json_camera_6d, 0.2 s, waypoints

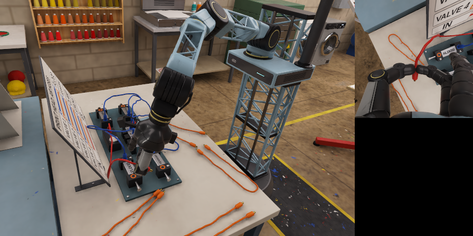R -117 148 741, -38 81 44, -4 -49 87, 0, tips 0 -9 157, 30 95 177, 0 14 159, -30 94 176. Base. Camera 746, 8 -84 -54
{"arm": {"position": [-0.117, 0.148, 0.741], "rotation": [-0.922, -0.316, -0.222, -0.041, -0.493, 0.869], "gripper": 0.000, "thumb": [0.000, -0.009, 0.157], "index": [0.030, 0.095, 0.177], "middle": [0.000, 0.014, 0.159], "ring": [-0.030, 0.094, 0.176]}, "base": [0.000, 0.000, 0.000]}

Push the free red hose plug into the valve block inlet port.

{"arm": {"position": [-0.155, 0.103, 0.722], "rotation": [-0.805, -0.454, -0.382, -0.170, -0.440, 0.882], "gripper": 0.000, "thumb": [0.000, 0.002, 0.150], "index": [0.030, 0.095, 0.176], "middle": [0.000, -0.004, 0.149], "ring": [-0.030, 0.094, 0.177]}, "base": [0.000, 0.000, 0.000]}
